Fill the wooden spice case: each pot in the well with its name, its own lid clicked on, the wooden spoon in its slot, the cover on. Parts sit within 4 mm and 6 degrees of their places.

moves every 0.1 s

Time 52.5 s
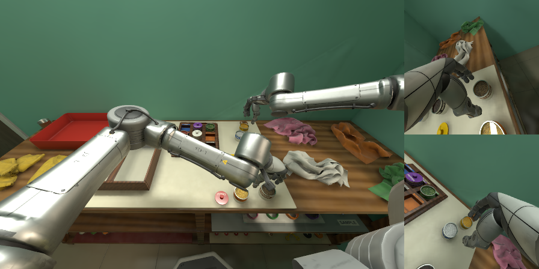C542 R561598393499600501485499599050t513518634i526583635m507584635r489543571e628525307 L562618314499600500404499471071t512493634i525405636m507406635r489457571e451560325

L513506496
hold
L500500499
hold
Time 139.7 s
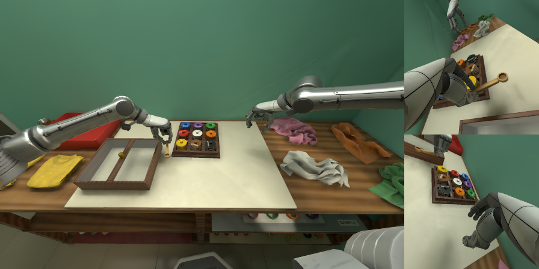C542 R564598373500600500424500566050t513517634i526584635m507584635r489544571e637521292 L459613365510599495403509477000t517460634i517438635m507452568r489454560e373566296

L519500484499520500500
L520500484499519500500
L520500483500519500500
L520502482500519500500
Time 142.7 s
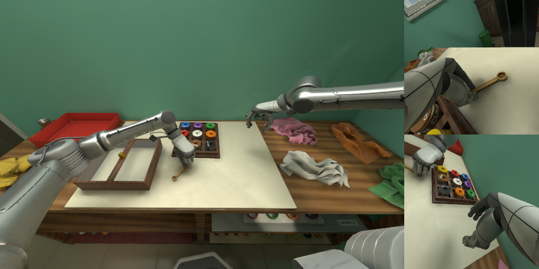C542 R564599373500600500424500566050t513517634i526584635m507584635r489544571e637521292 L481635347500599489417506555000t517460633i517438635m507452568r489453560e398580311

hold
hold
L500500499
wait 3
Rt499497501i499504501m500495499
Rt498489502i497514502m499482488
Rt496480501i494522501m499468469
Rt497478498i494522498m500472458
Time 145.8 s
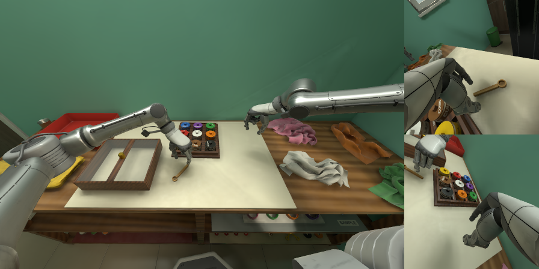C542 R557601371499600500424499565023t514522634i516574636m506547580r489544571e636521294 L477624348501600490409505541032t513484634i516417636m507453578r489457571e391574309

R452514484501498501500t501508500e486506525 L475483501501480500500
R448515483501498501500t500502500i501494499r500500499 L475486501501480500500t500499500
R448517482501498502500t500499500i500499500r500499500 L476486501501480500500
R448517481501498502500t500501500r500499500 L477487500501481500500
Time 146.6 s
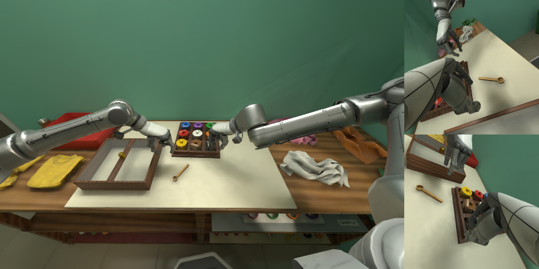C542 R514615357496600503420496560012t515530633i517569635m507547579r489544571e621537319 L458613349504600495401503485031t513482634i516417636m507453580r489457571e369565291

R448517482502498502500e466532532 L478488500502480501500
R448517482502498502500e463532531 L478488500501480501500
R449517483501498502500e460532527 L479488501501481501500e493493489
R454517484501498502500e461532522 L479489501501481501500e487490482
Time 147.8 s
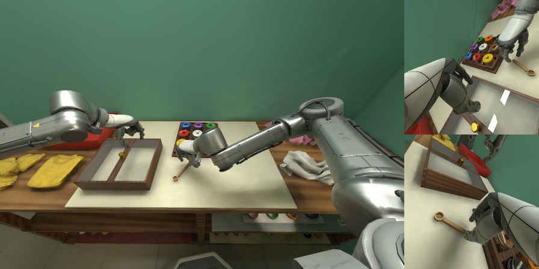C542 R481628347493600505418491556015t515529635i517572636m507547580r489544571e593560337 L429599352501600500444500417031t513482634i516417636m507453580r489457571e353552268

L486497501500492501500
L493499500
L498500499
hold
hold
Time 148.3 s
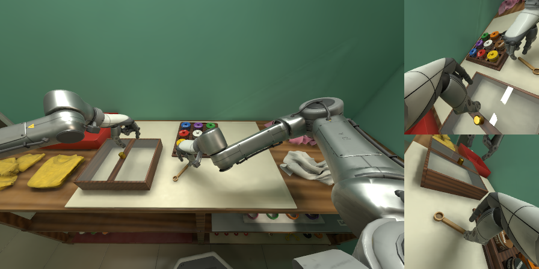C542 R481628347493600505418491556015t515529635i517572636m507547580r489544571e593560337 L426599352500600500448500414031t513482634i516417636m507453580r489457571e352552265

hold
hold
R502500499 L502498499
L503498500
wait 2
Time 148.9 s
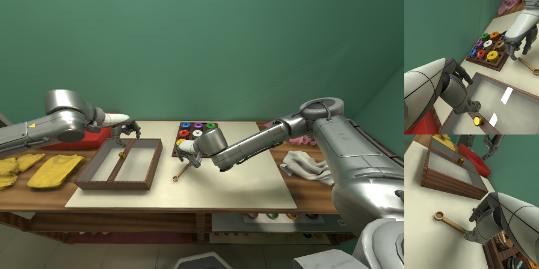C542 R482628347492600505418491556015t515529635i517572636m507547580r489544571e593560337 L426599352500600500448500415031t513482634i516417636m507453580r489457571e353552266

R501499500
hold
Lt500501500i500498500m500500501
Lt499506501i502491501m499499512
Lt497516501i505481501m498486535
Lt496523500i506479500m499454550
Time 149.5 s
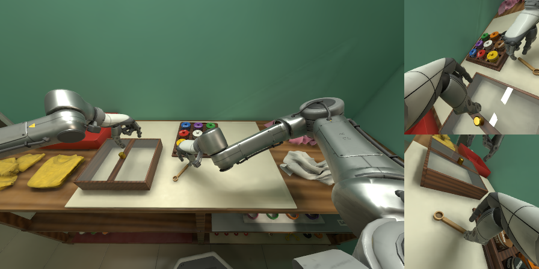C542 R482628347493600505418491556015t515529635i517572636m507547580r489544571e593560337 L426599352500600500448500415043t512489635i518407637m506452596r489457571e353552266

Lt497521498i507482498m501440539
Li505489498m502458517
Lm501475502
hold
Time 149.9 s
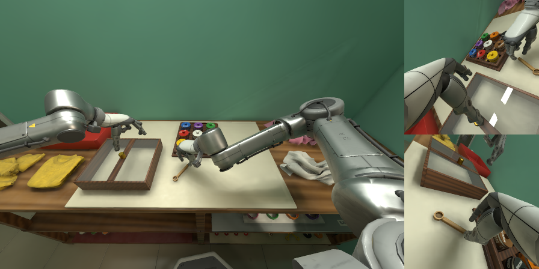C542 R482628347493600505418491556015t515529635i517572636m507547580r489544571e593560337 L426599352500600500448500415102t509509633i526387635m507394635r489457571e353552266

Lm500493500
R501501499t501504500i500498500 L500500498t501495501i500502501m500504500
R503509499498500502500t501507500i500494500 L495503497501503500500t501492501i500506501m500509500
R504516500496500503500i500491500 L489506496501507500500t502490501i500509501m500511500
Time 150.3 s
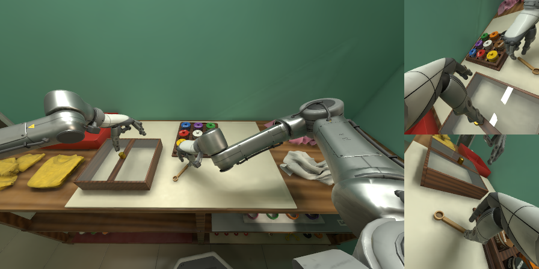C542 R482629347492600504418491556010t516532635i517570636m507547580r489544571e594561336 L426599352500600500447500415097t509505634i526390636m507393635r489457571e352552265

R503516500496500503500t501506500i500494500 L483509496501512499500t502490500i500510500m500511500
R502511500497500502500t501505500i501494500 L480510495502515498500t502490500i500510499m500511500
R501506499498500502500t501504499i501496499m500500499 L479512494502516498500t502490500i500509499m500511500
R501503499t501510497i502490497m500500497r500500498 L480511495502515498500t502490500i500509500m500511500
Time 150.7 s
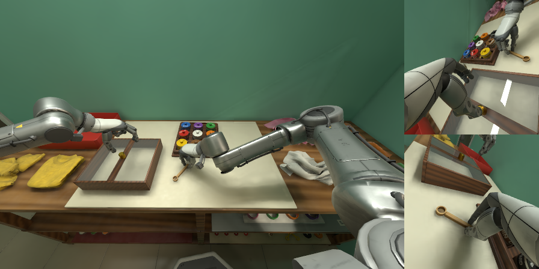C542 R483635347488599499418491557001t516538635i517563636m507547580r489544571e596566335 L418604350502600502431503428070t512492634i526404635m506407635r489457571e350550258

Rt501516494i502485494m500500496r500500497 L482511496502514499500t502490500i500510500m500510500
Rt501517494i502484494r500500497 L485511496501512499500t502490500i500511500m500511500
Rt501517494m500500497r500500497 L490511497500508499500t501491500i500511500m500505500
R500499499500501500500t502516494m500500497r500500497 L494509498500505500500t500498500i500505500m500504500
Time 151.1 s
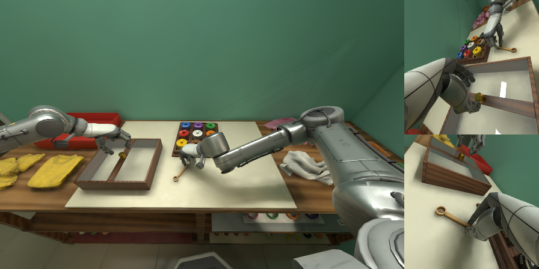C542 R483635347488599499418491557000t517539634i517561635m507547576r489544568e596566335 L411609349505600503420506440045t514480634i526417635m506420635r489457571e349551256

R500490499t502517494m500500497r500500497 Lt500498500i500504500
R500478500500501500500t502517494m500500497r500500497 L500501499i500501500m500502500
R502464503501505500500t502516494m500500497r500501497e499470504 Lt500492499i500504500m500504499r500500498
R503456508502510499500t502516494m500500497r500501497e498467504 Lt500498500i500501500m501500500r500500501
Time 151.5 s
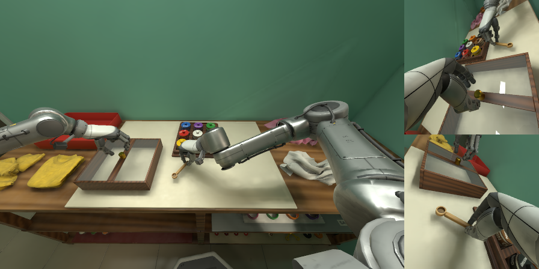C542 R483627348488599499420491560000t517540634i517561635m507548572r489544564e596560336 L410611349505600503419506442039t514477634i526421635m506422635r489457571e349552256

R507457520502513498500t502516494m500500497r500501497e498467503 Lt500495499i500503499m500502499r500500499
R510465533502515497500t501516494m500500497r500501498e498471502 Lt500502500i500499500m500498500r500500501e500502503
R513478543502517497500t501516494m500501497e497479502
R514487548502518497500t501516494r500501499e496489503 Lm500498501
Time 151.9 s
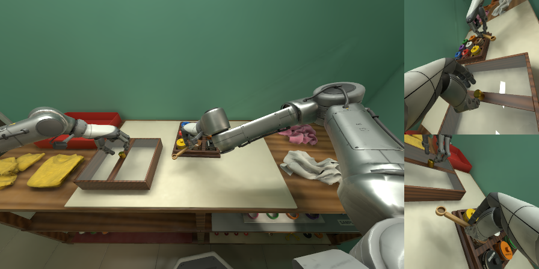C542 R486612361492600504434492575000t517540634i517561635m507548569r489546561e596547336 L410610349505600503419506442037t514476634i526422635m507422635r489457571e349551256

R515494551503518497500t501516494e492496503
R515498550503518497500t501516494e489498505
R515499551503518497500t501516494e488498505 L501499499
R515496551503518497500t501516494
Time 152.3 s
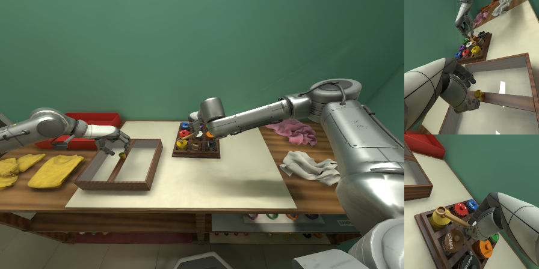C542 R492611382497600508455491589000t517540634i517561635m507549568r489546560e592546338 L410611349505600504419506442039t514476634i526421635m507421636r489457571e349551256

R516500550502519496500t501516495
R514496551502518496500t501516495
R514498552502518496500t501516494e475500508
R515498552502517496500t501516494e472502508
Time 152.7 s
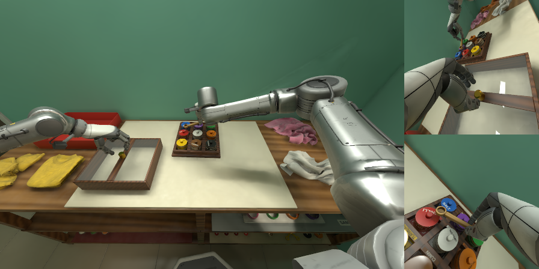C542 R499610404505599509480492598000t517540634i517561635m507549568r489546560e584545340 L410610349505600503419506442039t514476634i526421635m507421636r489457571e349551256

R515499550502516497500t501516494e471502507
R514503545501514497500t501516494
R510512532501510498500t501516494
R506521518502506498500t501516494
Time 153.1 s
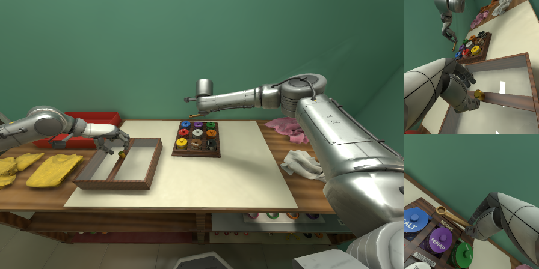C542 R504610421511599508498492600000t517540634i517561635m507549568r489546560e573546343 L410609349505600503419506442039t514476634i526421635m507421636r489457571e349550255

R503523507502503499500t501516494
R501518501t501516494
R501509500t501516494
Rt501516494
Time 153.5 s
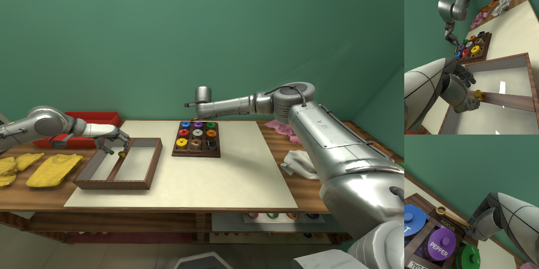C542 R505618424512599509502491600000t517540634i517561635m507549568r489546560e571551343 L410609349505600503419506442039t514476634i526421635m507421636r489457571e349551255

Rt501516494
Rt501516495
R501500498t501516495
R502504498500501502500t501516494
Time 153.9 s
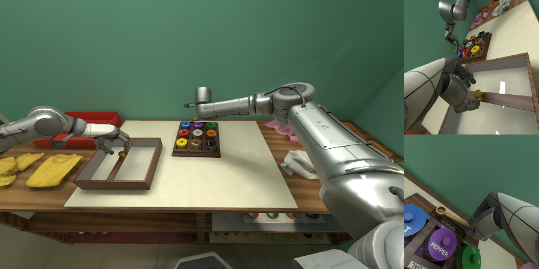C542 R505619424512599509502491600000t517540634i517561635m507549568r489546560e571551343 L410609349505600503419506442039t514476634i526421635m507421636r489457571e349551255

R503508498500503503500t501516494
R503510499t501516494
R502509499t501516494
R501507499500498500500t501516494
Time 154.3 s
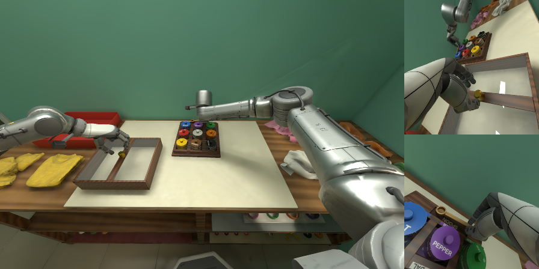C542 R505623424510599508505491599000t517540634i517561635m507549568r489546560e571554343 L410609349505600503419506442039t514476634i526421635m507421636r489457571e349551255

R501505499500496500500t501516494
R501504499t501516494
R502504499t501516494
Rt501516494i503484494
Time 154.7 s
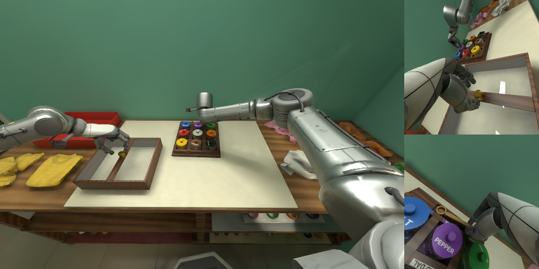C542 R505625424510599509501491600000t517540634i517561635m507549568r489546560e572556343 L410609349505600503419506442039t514476634i526421635m507421636r489457571e349551255

R501501499t501516495
Rt501516495
Rt500516495
Rt500511496i501489496 L501501499t500499501i500502500m500503500
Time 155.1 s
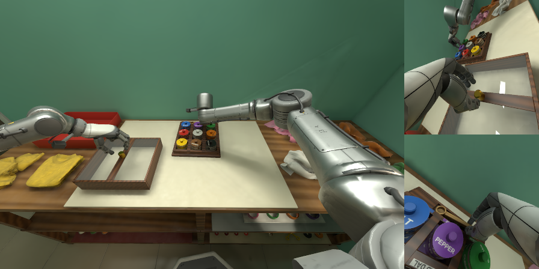C542 R505625424510599509501491600000t517540634i518561635m507549568r489546560e572556343 L410609349505600503419506442039t514476634i526421635m507421636r489457571e349551255

Rt500503499i500497499 L501509499t501495501i500505500m500506500
R501500499t500499500i500501500 L502517499t501492500i500508500m500509500
L502517499t502490500i500510500m500510500
Rt500499500 L501513499t502489500i500511500m500511500
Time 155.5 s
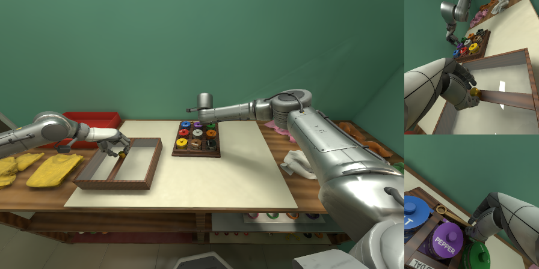C542 R505626424510599509501491600001t517539634i517564636m507549568r489546560e572556343 L411615349505600503419506442023t515469634i526429635m507430636r489457571e349553256

Rt500498500i500500499 L501507499i500505500m500506500
Rt499496500i500503500 Lt500499499i500501499m500501499
R501499499t498491500i499507500m500500502r500499504 L501501499t501487495i499506497m500506496r500500498
R501496499t498485500i499511500m500498508r500499506 Lt503475491i498512496m499511495r500500497
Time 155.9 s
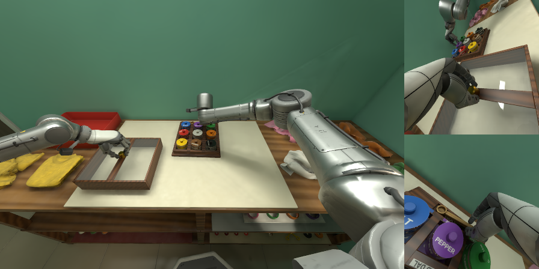C542 R505626424509599509501491600004t517538633i517567635m507549568r489546561e572556343 L411617349505600503419506442017t516467634i526433635m507434635r489457571e349554256

R501485498t497480500i499511500m500499505r500499506 Lt503469487i497515495m499514493r500500497
R503474496t496476500i499511500m500499508r500499506 Lt503470488r500500497
R513464492500499501500t498488500i500509500m500500506r500499505e517476498 Lt503470488i497516495m500514494r500500497
R525463485499498501500t500497501r500499504 Lt503471488r500500497
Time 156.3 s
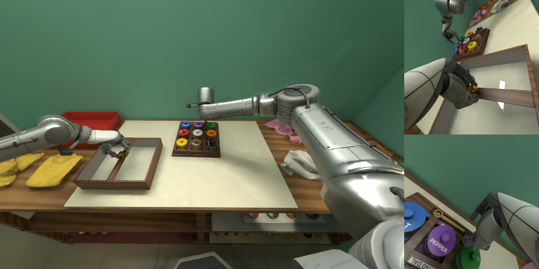C542 R506619423509599509501491600031t513516633i516580635m507547576r489544568e576550342 L411617349505600503419506442014t516465634i526433635m506435635r489457567e349554256

R537471477498498502500t500503501 L502496499t503471488i497516494r500500497
R544481472498497502500m500500501 L502494499t503470488r500499497
R548487470498497502500 L501491499t503470488r500499497
R549488469498497501500e550487476 L501489499t503470487
